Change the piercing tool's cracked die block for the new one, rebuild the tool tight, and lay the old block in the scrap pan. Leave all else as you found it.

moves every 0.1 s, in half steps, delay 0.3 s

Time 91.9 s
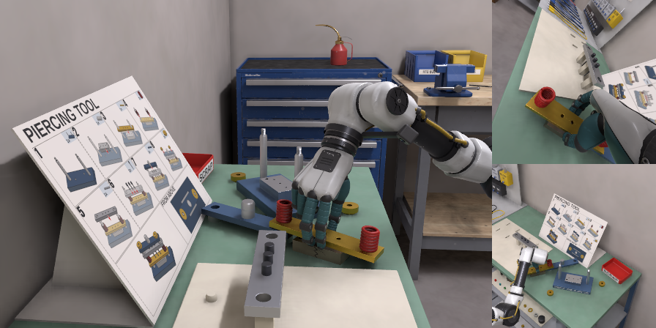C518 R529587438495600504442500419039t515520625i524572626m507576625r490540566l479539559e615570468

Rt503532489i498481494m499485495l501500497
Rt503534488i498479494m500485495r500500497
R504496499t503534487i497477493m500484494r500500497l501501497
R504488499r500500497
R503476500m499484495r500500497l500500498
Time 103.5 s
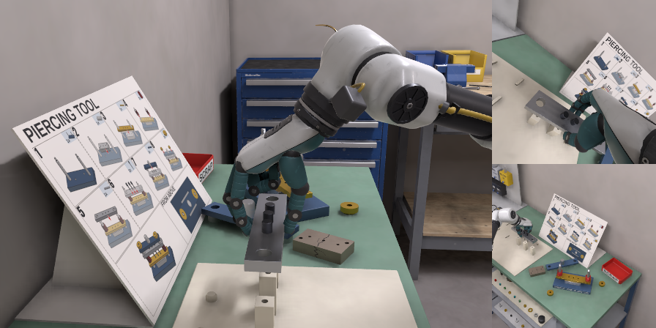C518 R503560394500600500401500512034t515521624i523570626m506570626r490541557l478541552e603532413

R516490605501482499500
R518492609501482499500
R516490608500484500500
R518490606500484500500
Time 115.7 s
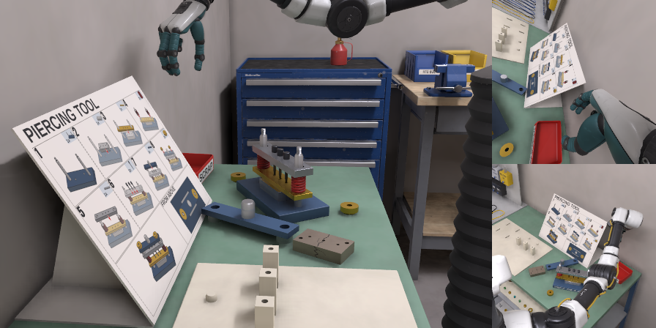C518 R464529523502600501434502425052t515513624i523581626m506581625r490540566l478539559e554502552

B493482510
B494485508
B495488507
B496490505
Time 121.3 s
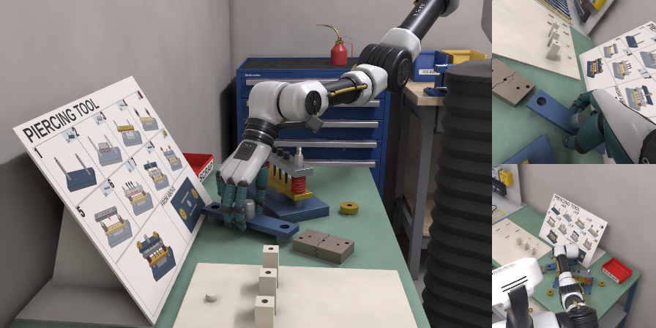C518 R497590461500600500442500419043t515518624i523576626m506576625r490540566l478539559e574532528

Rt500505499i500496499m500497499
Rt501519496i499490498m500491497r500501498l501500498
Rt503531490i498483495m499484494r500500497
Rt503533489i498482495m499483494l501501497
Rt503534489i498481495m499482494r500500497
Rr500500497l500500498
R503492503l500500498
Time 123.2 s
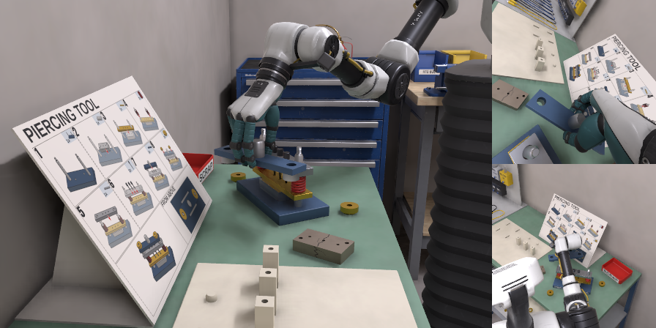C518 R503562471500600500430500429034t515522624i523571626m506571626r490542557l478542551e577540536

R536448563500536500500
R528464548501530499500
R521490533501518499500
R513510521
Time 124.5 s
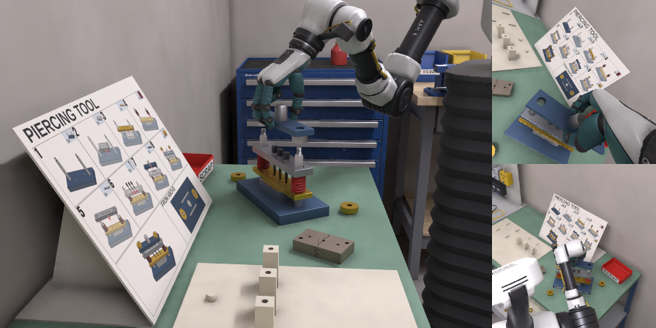C518 R514552493501600500408501460034t515522624i523571626m506571626r490542556l478542551e583549548

R504522501
R504520501
R504518501
R503514500
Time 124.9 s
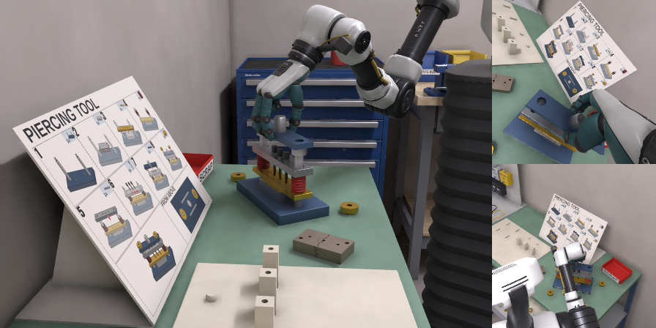C518 R514558492501600502408502460034t515522624i523571626m506571626r490542556l478542551e584551549

R503506500
hold
hold
R504496501t501526492i499486496m499487495
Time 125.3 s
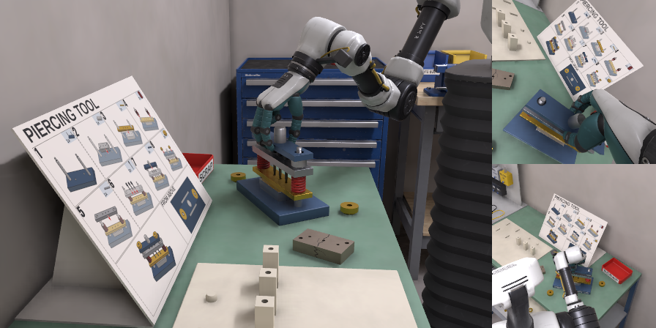C518 R514564493501600502409502460034t515522624i523571626m506571626r490542556l478542551e586552550

Rt500509498i500495499m500495498
R503496500500502500500t500499500i500501500m500501500
R503492500t500497500i500503500m500503500
R506472497t500496500i499505500m500505500
R509454494500498500500t500491500i500511500m500511500r500500503l500498504
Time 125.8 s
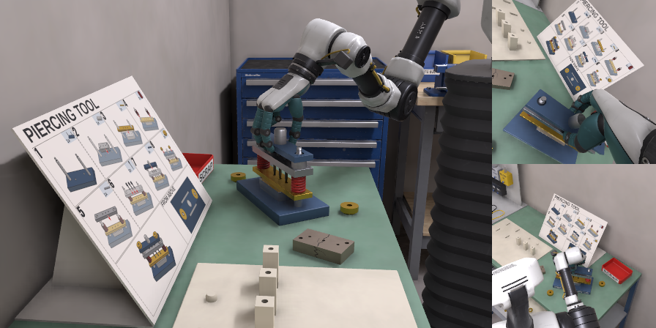C518 R514564493501600502408501460035t515521624i524571626m506571626r490542556l478542551e587553551

R516454487500494500500t500493500i500507500m500507500r500499504l500499503
R523464480500488500500t500496500r500500505l501498506
R530478473500476500500t500501500r500500504
R534488466500468500500t500501500r500500504l500500503
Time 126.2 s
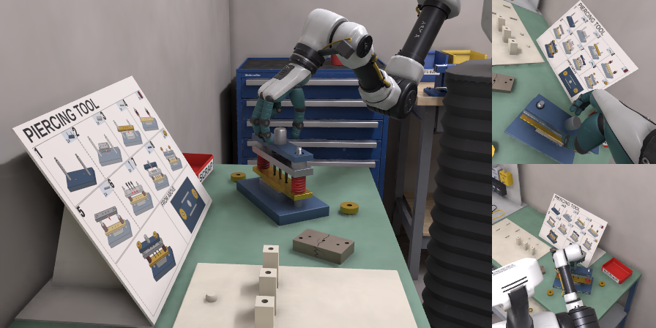C518 R514558492501600502408501460050t515514624i523579626m506579626r490542558l478541553e586551549

R540494461500464500500r500500502l500500502
R543496458499464499500r500500502l500500502
R544498456499464499500
R544498456497464500500r500499501
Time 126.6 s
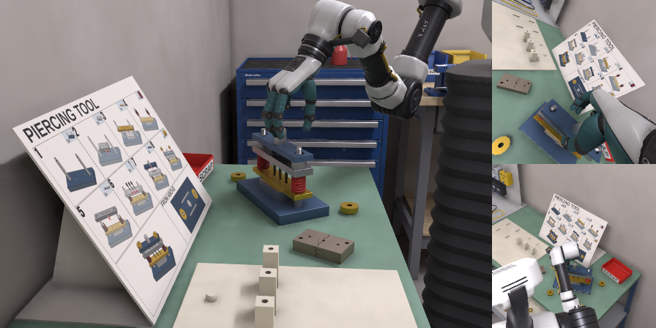C518 R520554485500600502417501444053t515513624i523581626m506581626r490542563l478540557e587551544

R546504464499464501500r500499501
R545514475500464500500
R550534490499466499500r500499501
R555552505499466499500
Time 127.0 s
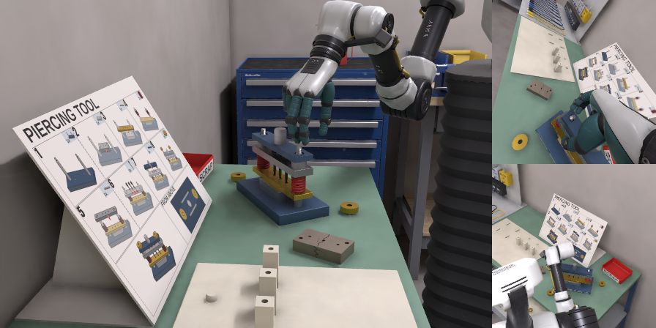C518 R529555476500600501435501424053t515513624i523581626m506581626r490541565l478540559e591551540

R558566516499464499500
R554570520499466499500
R542574517500474500500
R531574512500484500500
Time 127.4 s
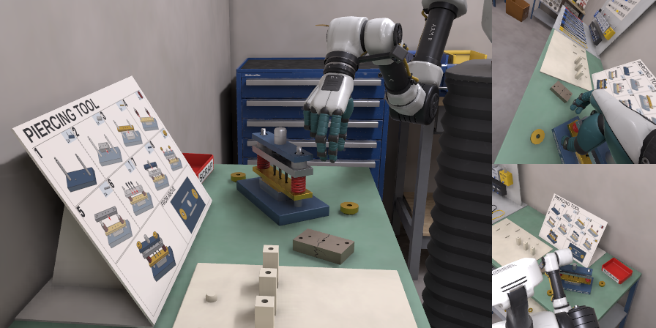C518 R540564475500600501457501410053t515513624i523581626m506581626r490540566l478540559e597554542

R517568506
R508556503
R503532500
hold
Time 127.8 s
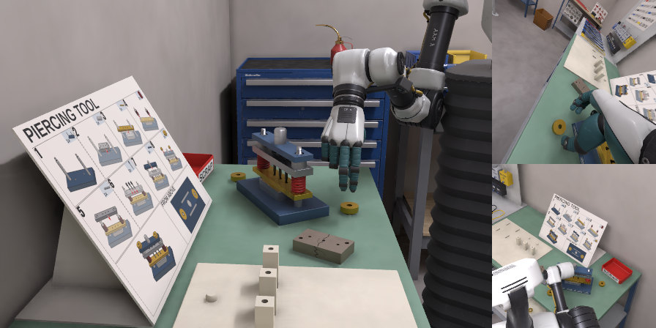C518 R547580478500600501472501404053t515513624i523581626m506581626r490540566l478540559e604559552

R500496500499500501500
hold
R503498500
R501510499
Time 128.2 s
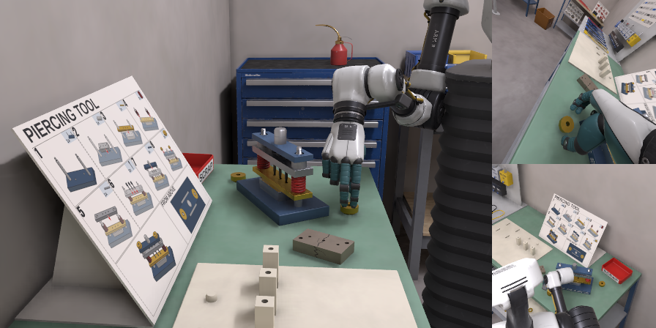C518 R548586478500600501472501404053t515513624i523581626m506581626r490540566l478540559e606560554

R500520497500498500500
R501524499
R500522500
R501514501
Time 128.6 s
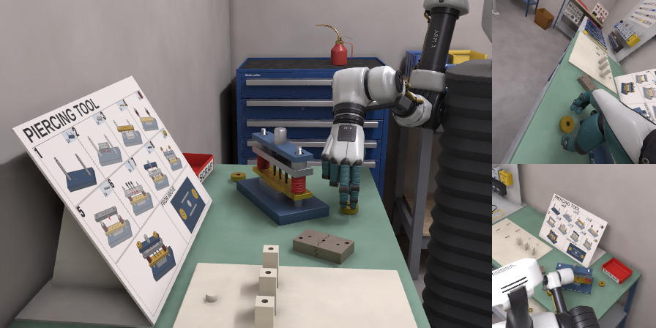C518 R547588478500600500472500404053t515513624i523581626m506581626r490540566l478540559e606561555

hold
hold
hold
Rt500505500i500495500m500495500
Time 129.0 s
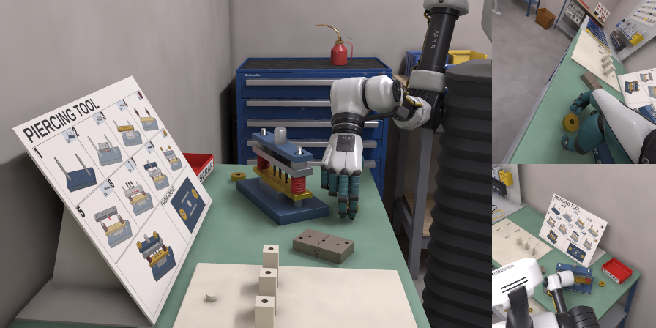C518 R547592478500600500473500404053t515513624i523581626m506581626r490540566l478540559e607561556

hold
Rt500505500i500495500m500494500
Rt500504500i500494500m500494500
Rt500504500i500494500m500494500
Rt500504500i500494500m500494500
Rt500504500i500494500m500494500
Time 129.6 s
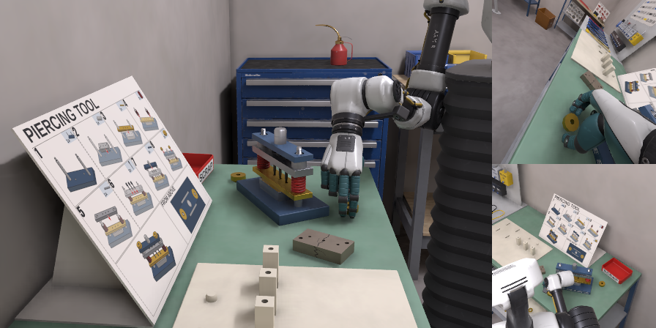C518 R547592478500600500473500404044t515517624i523576626m506576626r490540566l478540559e607561556

Rt500504500i500494500m500494500
Rt500504500i500494500m500494500
Rt500504499i500497499m500498499
Rt501514497i499494498m500494497r500500498l501500499
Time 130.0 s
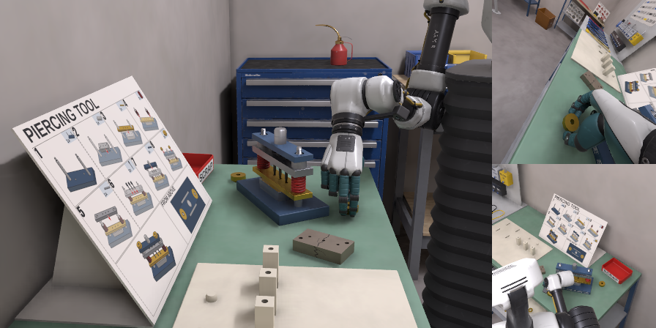C518 R547592478500600500473500404032t515522624i523569626m506569626r490540566l478540559e607561556

R503496500t502524493i499490496m500490495r500500497l501500497
R503486500t502527492i498488496m500489495
R503470500i498486496m500488495r500500497
R501444499499502501500r500500497l501500498
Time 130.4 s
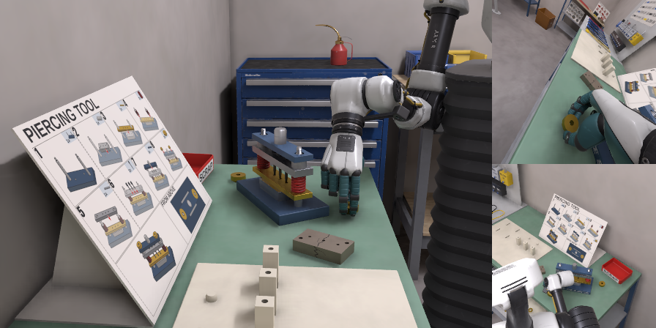C518 R547592478500600500473500404028t515523624i524566626m506566625r490540565l478540559e607561556

R501420499t503525492l501501498
R499404499t503526492r500500497l500501498
R490398499
R473400496r500501497l500500498
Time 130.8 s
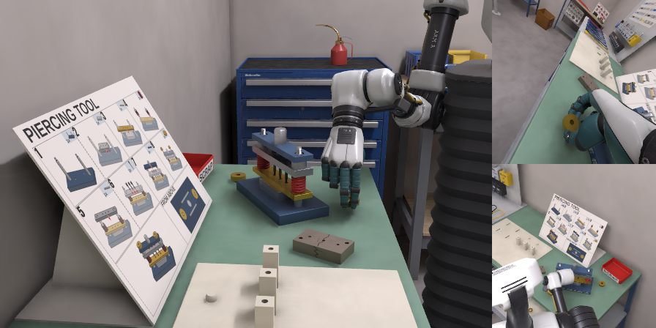C518 R547586478500600500473500404026t515524624i524566625m507565625r490540562l479540556e606561555

R453408493
R435422491501502499500r500501498l500501498
R422438490
R421450488499504499500
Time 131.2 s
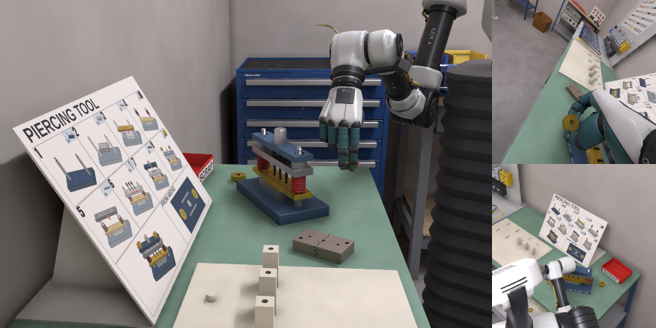C518 R544566478499600500472499404026t515524624i524566625m507565625r490540559l479541554e598557550

R432464491t504526492m499488496r500501499l500501499
R455492494499502501500
R476514498
R492516500r499502499
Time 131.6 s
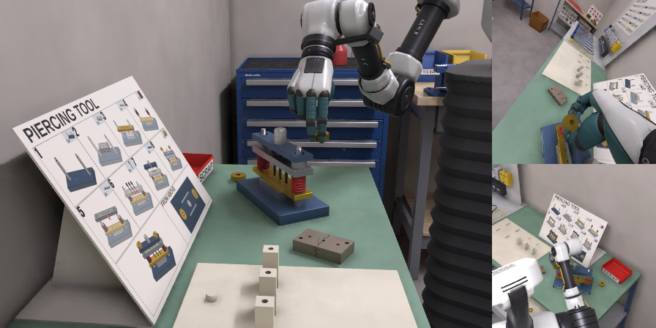C518 R529553476501600500471500404026t515524624i524566625m507565625r490541557l478541552e581547546

R500504500
hold
hold
R501506499
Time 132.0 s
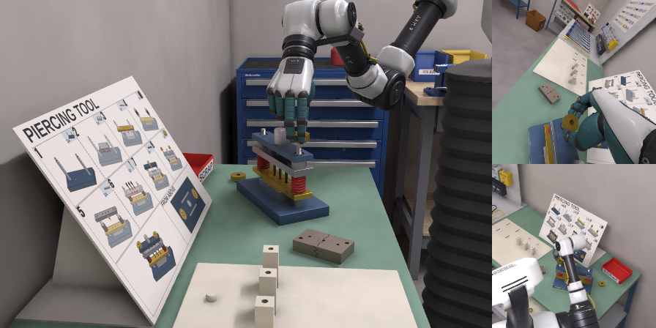C518 R521554475501600500470500405026t516524624i524566625m506565625r490542556l478542551e577545546

R501514499501502501500
R503516500
R503512500
hold
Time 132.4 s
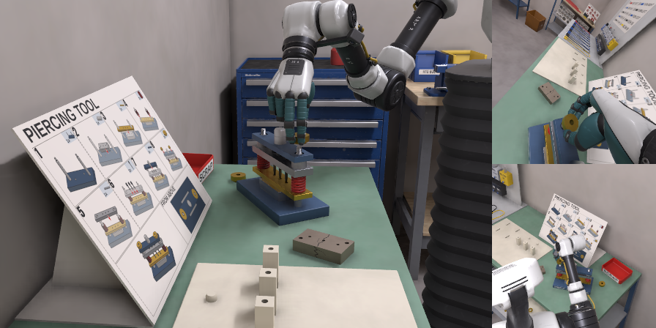C518 R521555475500600499470500405026t516524624i524566625m506565625r489543556l478542551e577545546

R503500500499506501500
R503500500500544500500
R503500500500584500500
R504500499500606500500
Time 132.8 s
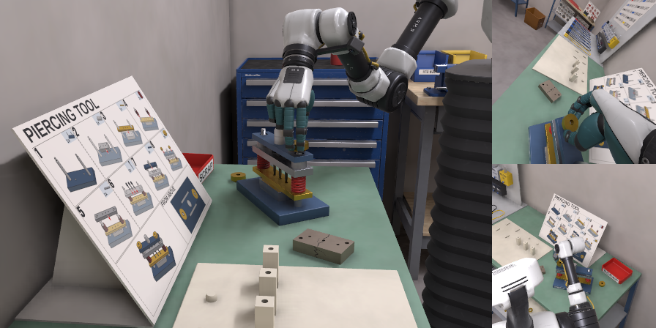C518 R521558474500600500469500405026t516524624i524566625m506565625r489543556l478542551e578546546

R504498499500608500500
R504498499501576501500
R503498497501534501500
hold
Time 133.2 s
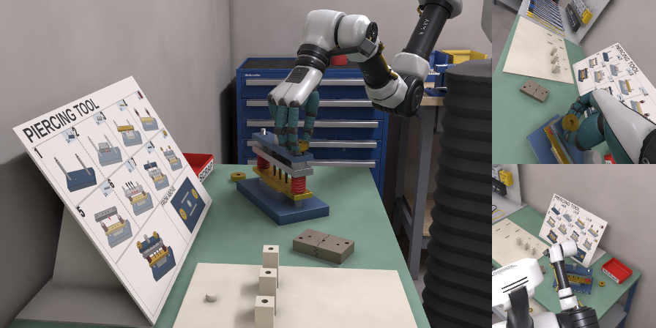C518 R521558475500600500427500431026t515524624i524566625m506564625r489543556l478542551e589549539

hold
R503498500500492500500t504523493i499489496m500491496
R503498497500480500500t501510498i499495499m500496499
R503500497500458500500t499499500i500501500m500501500
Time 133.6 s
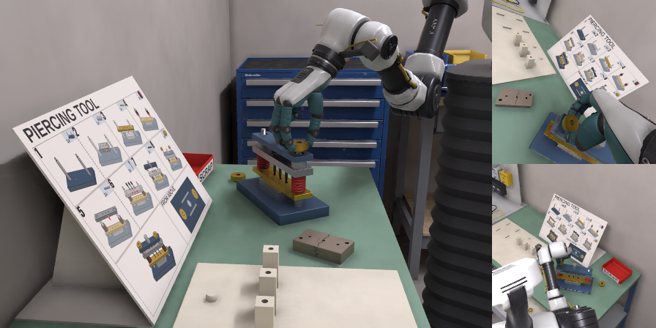C518 R521558475500600500409500459026t514524624i524565625m506565625r489543556l478542551e594548533

R503500497500440500500t499497500i500503500m500503500
R501502496506448494500t500496500i500505500m500505500
R499504493511468489500t500488500i500515500m500516500r500498504l501498502
R496506490519486482500t501486500m500517500r500499503l500499502
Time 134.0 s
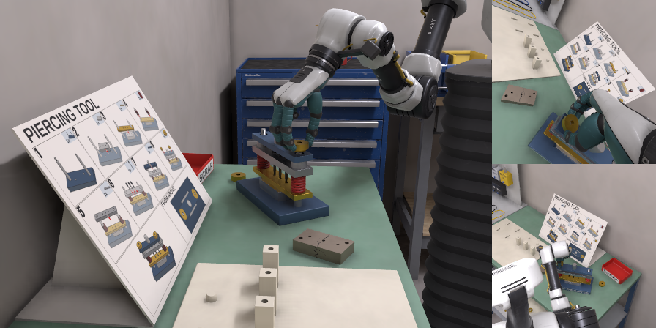C518 R521558475500600500416500446028t514523624i524566625m506565625r489543556l478542551e592549535

R494508489524496476500t501492500m500511500r500498507l500499504
R494508491527500476500t501499500i500503500r500500504l500499503
R497508489526502478500t500503500m500499500r500499503l501498505
R502504470517502486500r500500502
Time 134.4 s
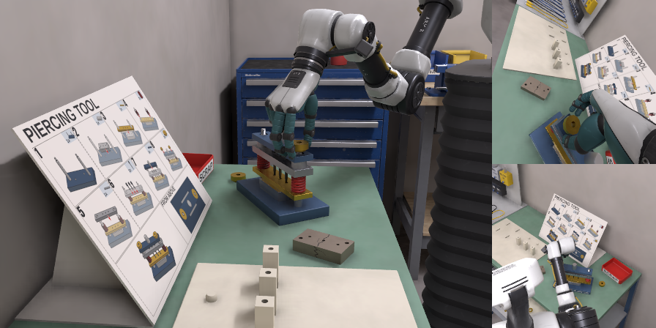C518 R521560473507599509434511426051t514512625i524579626m506579626r490542558l478541552e585545535

R503498449506500494500r500500502l501499503
R483496446t501505500r500500502
R461494460t500509500r500500502l500500502
R448496495t498510500
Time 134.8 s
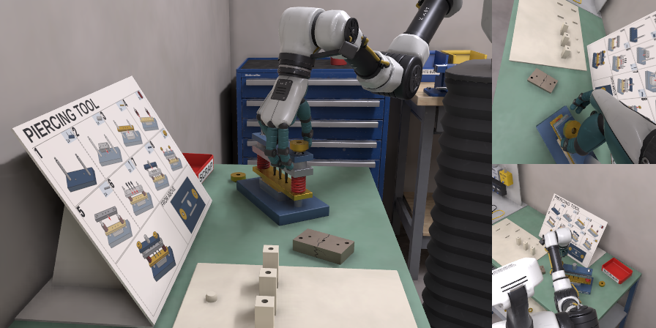C518 R520562471523594526437534430059t514508624i524582626m506582626r490541563l478539557e580534525

R450496529t496508500r500499501
R478496555t493505500
R515496558t495501500
R546498536t497495500
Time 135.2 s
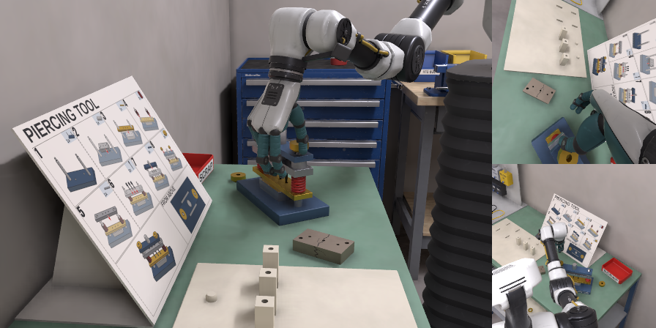C518 R515562463523594526438535430054t520512625i524582626m506582626r490541565l478539560e576524519

R559498506t500491500
R551498469t504490501
R529496444t509493501
R493494439t512500501
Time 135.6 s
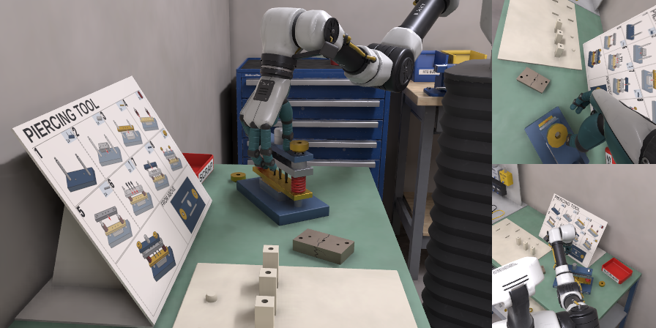C518 R514562473523594525437534430046t510521624i524582626m506582626r490540566l478539560e576532526

R459494456t509509500
R445498493t503510500
R450498529t499509500
R480496554t493507500
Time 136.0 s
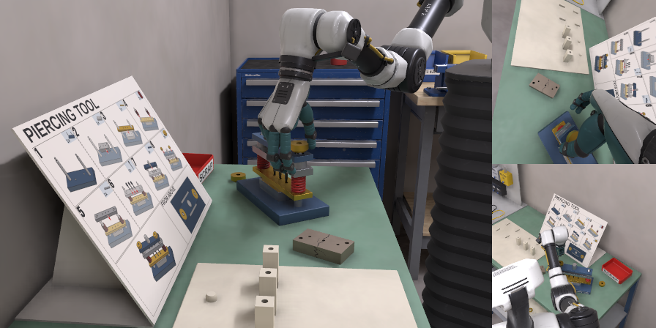C518 R520563465523594525438534430064t516503624i524582626m506582626r490540566l478539560e580530521

R512498561t491503500
R545500540t491495500
R564502510t494487501
R555498471t500487501
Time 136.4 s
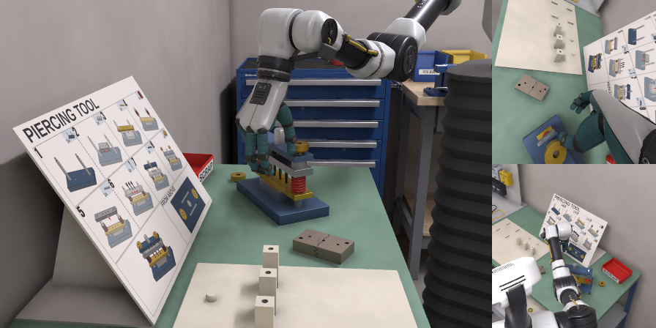C518 R511562467523594525437534430047t522520624i524582626m506582626r490540566l478539560e574526522

R532498444t507490502
R493496439t510498501
R461494454t510507501
R443496491t504511501
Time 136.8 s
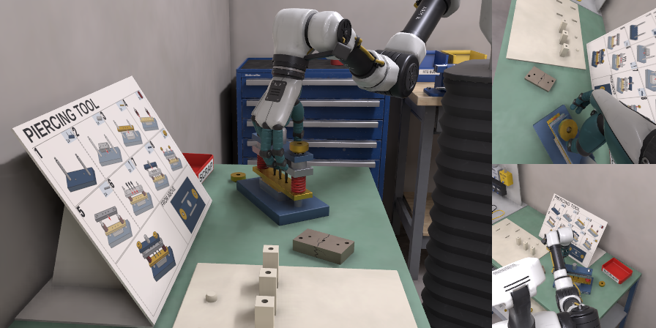C518 R519563472523594525437534430057t505510623i524582626m506582626r490540566l478539560e579534526

R449496528t499512500
R478496555t494509500
R514496562t491503500
R545500540t492496500
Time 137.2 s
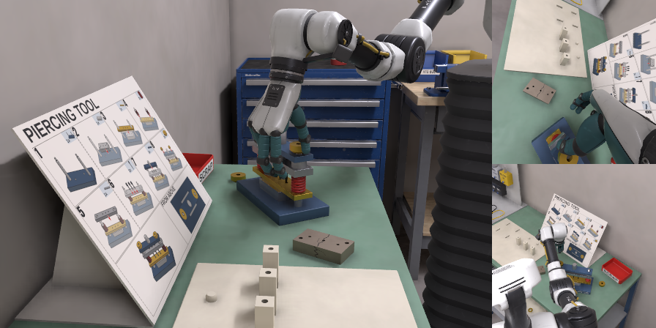C518 R515563462523594526438534430060t523506624i524582626m506582626r490540566l478539560e576525519

R562502512t495488501
R555498471t500487501
R532496444t507490501
R493494439t510497501
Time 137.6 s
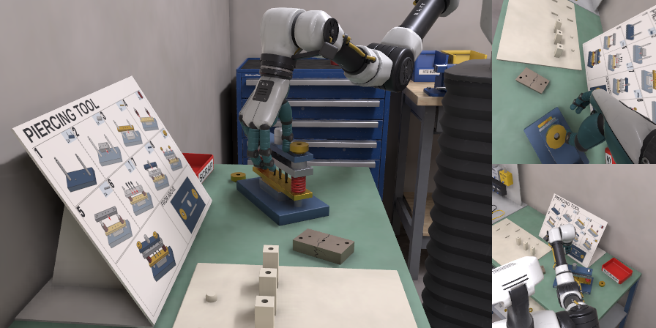C518 R513563473523594525437534430043t512524623i524582626m506582626r490540566l478539560e576532526

R461494454t510507501
R443496491t504510501
R449498528t499511500
R478496555t494509500
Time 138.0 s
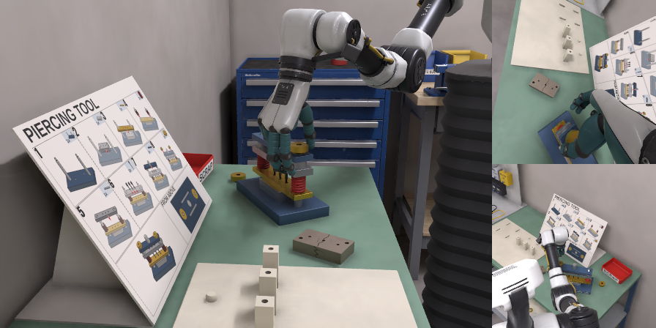C518 R520563465523594525438534430065t514501624i524582626m506582626r490540566l478539560e580530521

R512496561t491503500
R545498540t491495500
R562500517t494486501
R554500500t500485501
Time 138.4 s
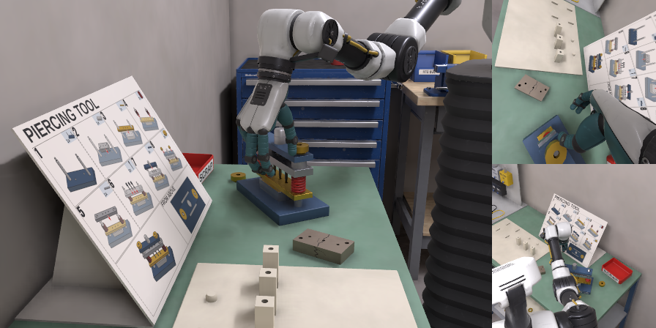C518 R511563467523594525437534430047t523520624i524582626m506582626r490540566l478539560e574526522

R531498495t506489501
R510496496t506494501
Rt503500501
Rt502503500
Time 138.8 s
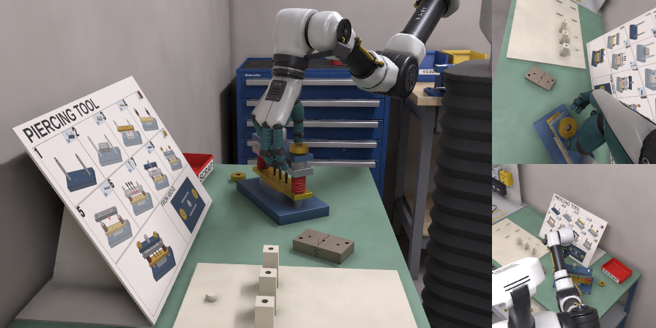C518 R519563473523594525437534430054t509513624i524582626m506582626r490540566l478539560e579535527

hold
R504496501
hold
hold
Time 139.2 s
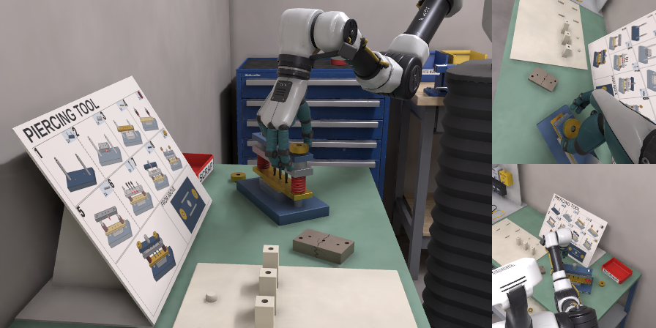C518 R520563472523594525437534430057t515510625i524582626m506582626r490540566l478539560e580536527

R506496500
hold
hold
hold
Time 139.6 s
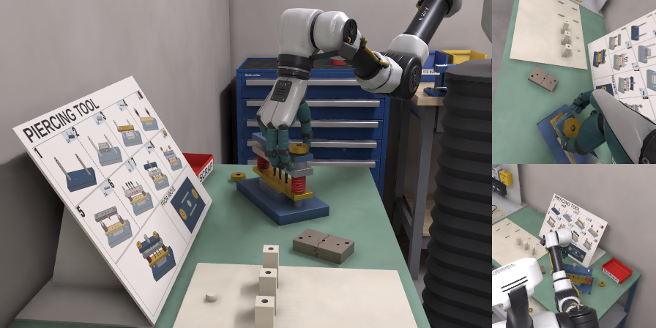C518 R520563473523594525437534430055t515512624i524582626m506582626r490540566l478539560e580536527

R507496479
R510498459
R499496450
R485494456500500503500t500504500
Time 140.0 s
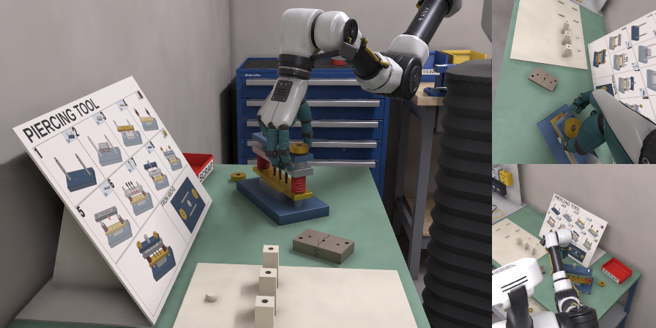C518 R520563472523594525437534430055t515512624i524582626m506582626r490540566l478539560e580536527

R487484470491500508500t499505500
R502476487481500515500t498504500
R511466517476500521500t499501500
R517464543477500522500t500499500
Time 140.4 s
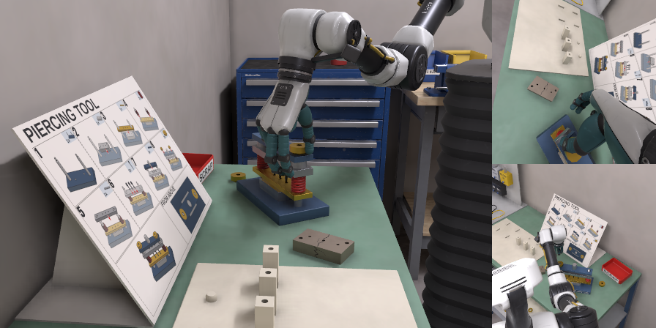C518 R519563463522594525437533430055t516511624i524582626m506582626r490540566l478539560e580530520

R518472555479500521500
R517484557480498517500
R512494544486484511500
R510498527491464506500
